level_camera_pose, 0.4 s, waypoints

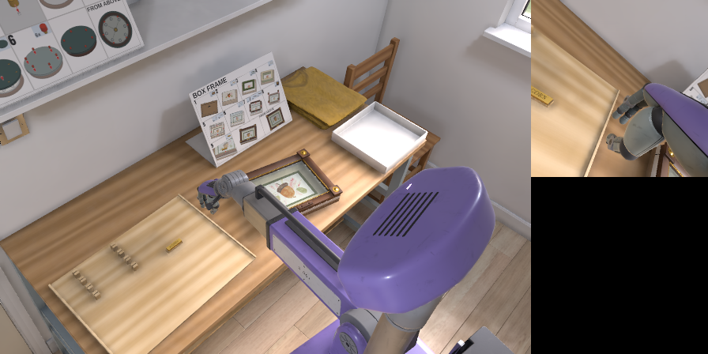R -108 1288 1050, 1 100 0, -69 0 72, 25, tips 15 28 122, 24 67 123, 6 68 123, -9 31 78, -18 32 70. Base. Camera 1390, 5 73 68, 100 -6 0
R473822513501600500431500572025t500500500i500500500m500500500r500500500l500500500 B500500500

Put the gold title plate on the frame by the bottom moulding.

R448825490500600500427500568026r500500499l500500501
